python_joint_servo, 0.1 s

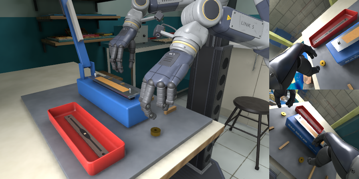R joints -93 69 109 117 -34 -59 -53, 408 -48 125, 0 0 -100, 97 24 0, 48, tips 15 15 125, 23 78 126, 6 78 125, -10 40 66, -22 40 59. L joints 61 30 -79 103 15 -73 27, 499 204 87, 0 0 -100, -100 -1 0, 34, tips 14 -23 124, 23 -71 126, 7 -71 125, -10 -40 66, -21 -39 59. Torso joints 715. Base. Camera 773 451 286, -59 -72 -38, -77 64 -1
right.servo_j([-1.620, 1.211, 1.897, 2.047, -0.595, -1.023, -0.922])
right.gripper.move(0.048)
right.move_thumb(0.015, 0.015, 0.125)
right.move_index(0.023, 0.078, 0.126)
right.move_middle(0.006, 0.078, 0.125)
right.move_ring(-0.010, 0.040, 0.066)
right.move_little(-0.022, 0.040, 0.059)
left.servo_j([1.070, 0.527, -1.383, 1.791, 0.255, -1.273, 0.466])
left.gripper.move(0.034)
left.move_thumb(0.014, -0.023, 0.124)
left.move_index(0.023, -0.071, 0.126)
left.move_middle(0.007, -0.071, 0.125)
left.move_ring(-0.010, -0.040, 0.066)
left.move_little(-0.021, -0.039, 0.059)
torso.move(0.715)
base.move(0.000, 0.000, 0.000)

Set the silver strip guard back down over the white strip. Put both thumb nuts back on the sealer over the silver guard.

right.servo_j([-1.663, 1.087, 2.023, 2.041, -0.378, -1.053, -1.049])
right.gripper.move(0.049)
right.move_thumb(0.015, 0.014, 0.125)
right.move_little(-0.021, 0.039, 0.060)
left.servo_j([1.062, 0.485, -1.399, 1.755, 0.179, -1.246, 0.522])
left.gripper.move(0.033)
left.move_middle(0.007, -0.072, 0.125)
